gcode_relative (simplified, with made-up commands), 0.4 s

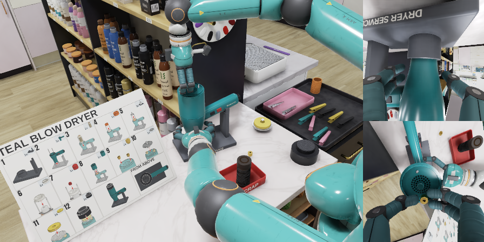R 585 -298 247, 1 0 -100, -62 78 -1, 15, tips 0 -17 129, 12 14 130, -12 16 131. L 571 -312 85, 50 -80 -34, 85 53 1, 74, tips 0 46 145, 12 -45 147, -12 -45 147. Base. Camera 197 410 735, 40 -69 -60, -89 -45 -8

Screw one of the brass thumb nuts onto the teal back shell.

T1 G91 G1 X5.0 Y-2.1 Z0.2 A-0.7 B0.1 C51.1 S14.7
T1 M100 (index) 0.0 0.8 1.2
T2 G91 G1 X0.0 Y0.0 Z0.0 A0.0 B0.0 C0.0 S74.5
